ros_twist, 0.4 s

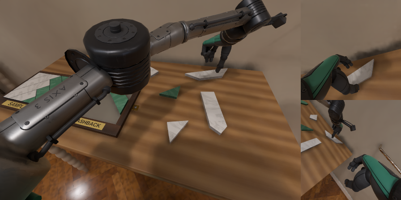R 499 -336 175, 0 0 -100, 94 35 0, 32, tips 15 24 124, 24 70 126, 6 71 126, -10 40 66, -22 39 60. L 688 -69 61, 0 0 -100, -92 -39 0, 61, tips 15 -9 124, 24 -85 126, 6 -85 125, -10 -40 66, -22 -39 60. Base. Head 17 34. Camera 180 26 351, 64 24 -73, 29 -96 -7

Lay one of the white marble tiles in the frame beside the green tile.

right_twist: {linear: {x: 0.000, y: 0.000, z: 0.000}, angular: {x: 0.00, y: 0.00, z: 0.00}}
right_gripper: {position: 0.032}
right_thumb: {thumb_x: 0.000, thumb_y: 0.000, thumb_z: 0.000}
right_index: {index_x: 0.000, index_y: 0.000, index_z: 0.000}
right_middle: {middle_x: 0.000, middle_y: 0.000, middle_z: 0.000}
right_ring: {ring_x: 0.000, ring_y: 0.000, ring_z: 0.000}
right_little: {little_x: 0.000, little_y: 0.000, little_z: 0.000}
left_twist: {linear: {x: -0.001, y: -0.001, z: -0.032}, angular: {x: 0.00, y: 0.00, z: 0.00}}
left_gripper: {position: 0.061}
left_thumb: {thumb_x: 0.000, thumb_y: 0.000, thumb_z: 0.000}
left_index: {index_x: 0.000, index_y: 0.000, index_z: 0.000}
left_middle: {middle_x: 0.000, middle_y: 0.000, middle_z: 0.000}
left_ring: {ring_x: 0.000, ring_y: 0.000, ring_z: 0.000}
left_little: {little_x: 0.000, little_y: 0.000, little_z: 0.000}
cmd_vel: {linear: {x: 0.000, y: 0.000}, angular: {z: 0.000}}
head: {pan: 0.00, tilt: 0.00}
